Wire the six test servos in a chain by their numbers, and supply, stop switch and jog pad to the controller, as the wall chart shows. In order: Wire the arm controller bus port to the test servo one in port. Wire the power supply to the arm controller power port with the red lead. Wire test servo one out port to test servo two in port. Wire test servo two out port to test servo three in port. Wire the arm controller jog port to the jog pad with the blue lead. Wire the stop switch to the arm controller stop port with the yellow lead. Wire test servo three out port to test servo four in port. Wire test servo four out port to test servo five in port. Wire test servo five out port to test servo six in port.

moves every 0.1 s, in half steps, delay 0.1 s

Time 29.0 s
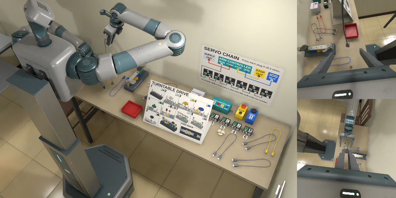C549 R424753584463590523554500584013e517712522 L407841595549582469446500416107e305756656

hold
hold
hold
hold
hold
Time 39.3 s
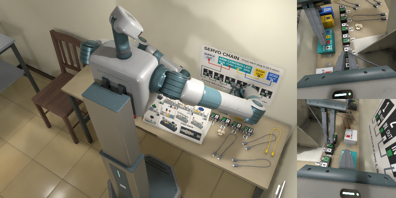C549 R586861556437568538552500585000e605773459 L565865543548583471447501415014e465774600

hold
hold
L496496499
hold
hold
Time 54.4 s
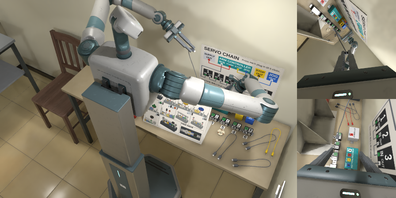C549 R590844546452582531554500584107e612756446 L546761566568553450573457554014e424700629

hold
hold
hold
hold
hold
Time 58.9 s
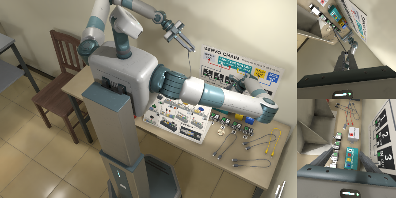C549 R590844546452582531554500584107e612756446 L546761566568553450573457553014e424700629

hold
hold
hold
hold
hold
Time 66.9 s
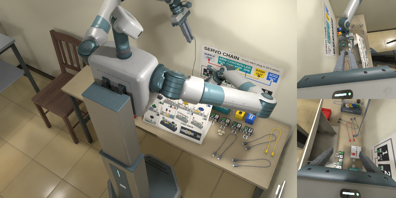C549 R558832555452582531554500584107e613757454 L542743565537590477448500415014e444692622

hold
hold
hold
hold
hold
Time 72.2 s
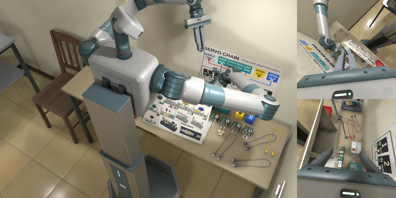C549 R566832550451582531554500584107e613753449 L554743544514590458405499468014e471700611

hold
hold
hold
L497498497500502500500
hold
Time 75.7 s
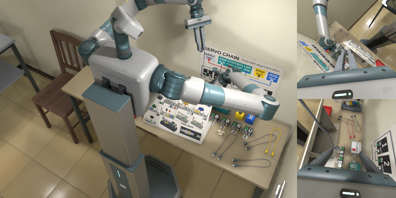C549 R565832550451582531554500584107e613753449 L554743543513590458405499469014e472701610

hold
hold
hold
hold
hold
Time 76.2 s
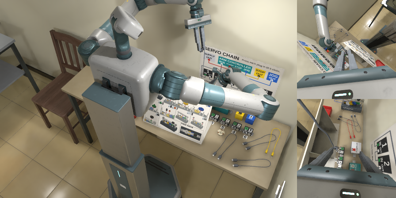C549 R565832550451582531554500584107e613753449 L554743543513590458405499469014e472701610

L496496502500498500500
L498496506500496500500
L497498510500494500500
R497498500503500503497 L498498514498492499500
R497498500506500508500 L499498517498490499500
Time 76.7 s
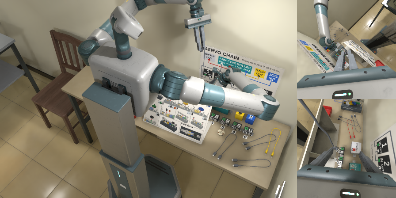C549 R565832550451582531554500584107e613754449 L555743544514590459406499466014e471701611

R499496502508500515495 L500498521500488500500
R499496502513500522500 L499498523501486498500
R502494504515500528495 L499498526501484498500
R503494503521500534500 L498498527500484500500
R505492507523502538496 L499498526500484500500
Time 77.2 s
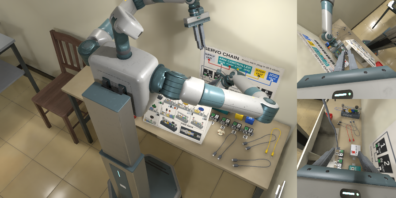C549 R566832551440571537554501584096e612757445 L555743550519590460410500457014e467700613

R503492505522502536500 L499498526500484500500
R503492505520502532500 L499498526500486500500
R503492503518502525500 L498498524500486500500
R502494501513502519500 L498498522500488500500
R500494500508500512500 L497498516500490500500
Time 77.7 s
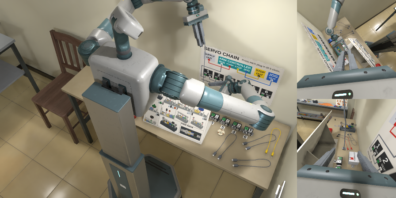C549 R567831552426548547554501584092e608765442 L556743555523590462415499447014e464700615

R497496500503500505497 L498498512e497492500
R497498500502500501497 L498498506501496498500e497494500
R497498500 L497498503
hold
hold
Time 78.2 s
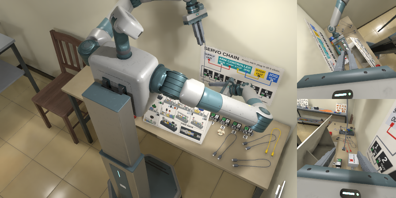C549 R568831552424544549554501584089e607766442 L557743557525590464417500444014e463699615

R497498500500500500500
hold
hold
hold
R490498497498502499485
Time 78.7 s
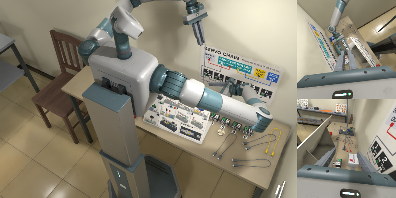C549 R568831552424544549554501584089e607767442 L557743558525590464417500444014e463699616

R483500496497504497460
R473502498497506497460e504488495
R466502500495506496473e503492497
R468500504497506497500e502496501
R472500505
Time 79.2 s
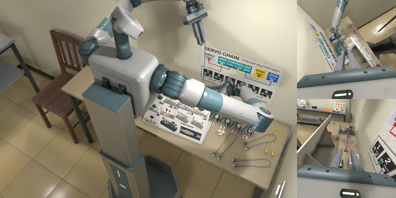C549 R563831552427546550557502582029e608765441 L557743557525590464417500444014e463699616

R481500505
hold
hold
R496498499
R496498499498500499470
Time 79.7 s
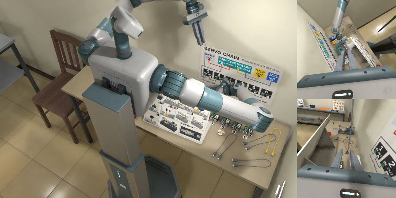C549 R561831553427546551558502581029e607765441 L557743558525590464417500444014e463699616

hold
hold
hold
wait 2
R507498501498500496500 L493508496500498500500
R519500503496498492500 L488522495
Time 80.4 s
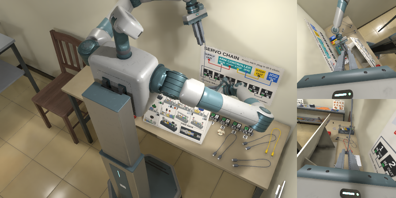C549 R560831553428547550558503581013e608765441 L557743557525590464417500444014e463699616

R538506508492498485500 L481546492498496499500
R553512511488496480500 L476566491497494497500
R569526514483494470500 L471590488497490497500
R578538513480492465500 L466610487497488497500e474560522
R575556513480494462500 L468622486497488497500
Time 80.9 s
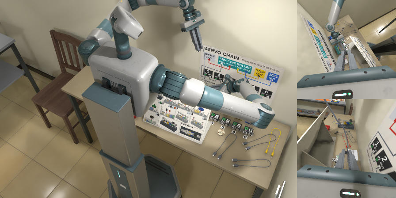C549 R570834555432558545557502582013e610762445 L553754556527589464420500440014e460706619

R565570510480494462500 L473628488495488496500
R549580504481496466500e501504558 L481632489495488496500
R533582501483496470500 L485634493497486497500
R518576500488496477500 L491634495497486497500
R506566500493498484500 L494634498498486496500e487588500
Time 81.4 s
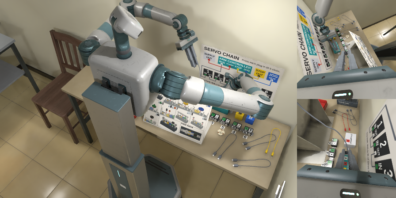C549 R584851557449580531553500585013e610762459 L549786554533588464427500432014e454726623

R501548498 L498634499498486496500e488590495
R497532497498500496500 L498634499498486496500e489590491
R498516499 L498634499498486496500e487594487
L497634500498488496500e486596483
L499634502498488496500e484598479
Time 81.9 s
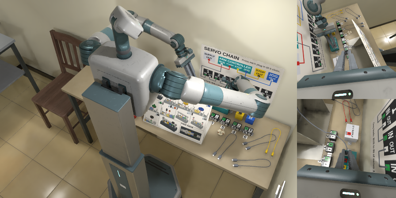C549 R585860557453584529552500585013e609765461 L549813554538586466433500426014e452742621

R496498499 L501634498498486496500e488596474
L511626491498486496500
L523618482500486494500
L537606471500486494500
L548596465500488494500
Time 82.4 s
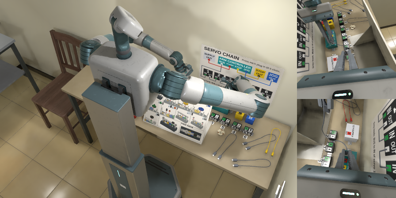C549 R584861557453584529552500586013e609765461 L551842553543584468441500419014e451763615

L555582460498490496500
L556570461500492497500
L545558468500494497500
L533544476
L517528486
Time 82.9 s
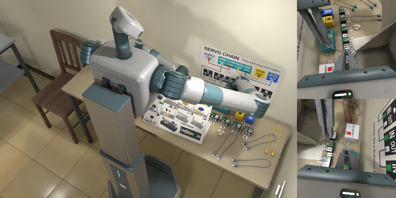C549 R584861556453584529552500586013e609765461 L563862544547583470447500415014e460779600

L506516492
L501506496
hold
hold
hold
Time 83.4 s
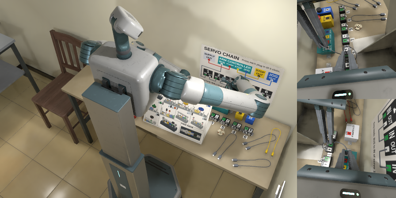C549 R584860557453584529552500586013e609766461 L565865543548583471447501415014e461781598

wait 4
R498500499 L497500500
R498504499 L497504500
R497508500 L500508500
R497512500500500497500 L500512500e511498493
R497514500 L500514500
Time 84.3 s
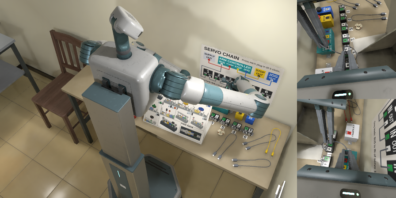C549 R584862557453584529552500586013e609766462 L565867543548583470447500415014e461781598

R498516499 L499516502
R498518499 L497518500
R497518500 L497518497
R497518500 L498520496
R497520500 L500522497
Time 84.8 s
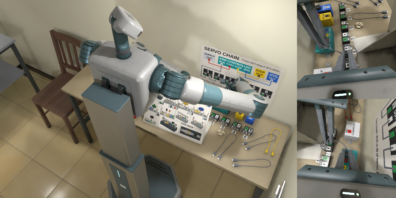C549 R585865557454584529552499585013e608768462 L565869543548582471447501415014e462782597

R497516500
R496508499 L498510499
R496504499498500499500 L498506499
R497500500 L498502499
R498498499 L498500499
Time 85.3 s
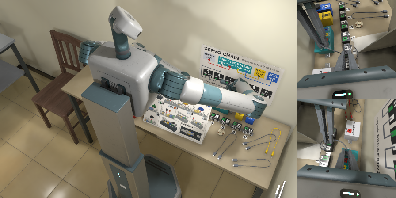C549 R585866557454584528552500585013e608769463 L565870543548582470447500415014e462782596

hold
L498498499
hold
hold
R498498499500500500514 L498498499500500500514
R498498499500500500509 L498498499500500500509
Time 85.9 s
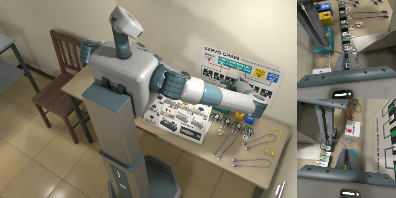C549 R585866557454584528552500585022e608768463 L565870543548583470447500415015e462782597

hold
hold
R496492499 L494496500
R500486497 L490490502
R508474494 L485476506
